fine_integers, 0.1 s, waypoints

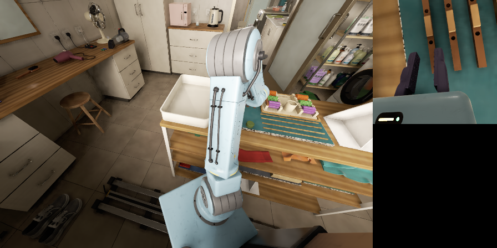R 402 -402 51, 58 -49 -65, -64 -77 0, 24. Base. Camera 11 151 493, 60 -28 -75, -43 -91 0
40157,-40189,5067,24629,-8969,11357,2445,0,0,0

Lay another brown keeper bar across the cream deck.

40170,-40214,5043,24639,-8968,11361,2445,-13,-13,1
